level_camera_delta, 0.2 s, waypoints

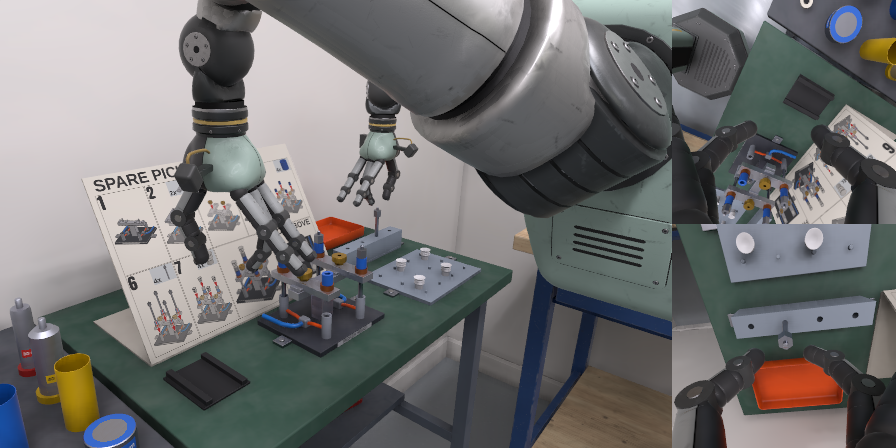R 102 320 1111, 0 100 0, -68 0 -73, 35, tips 0 -27 145, 23 102 129, 0 26 147, -23 102 130. L -127 240 568, -1 100 0, -96 -1 26, 50, tips 0 35 145, 23 -99 133, 0 -33 147, -23 -96 135. Base. Camera 463, 1 33 94, 100 -2 0

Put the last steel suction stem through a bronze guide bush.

R499500500500500500501t500499500i500500500m500500500r500500500 L500500500500500500501t500500500i500495495m500499500r500496496 B500500500
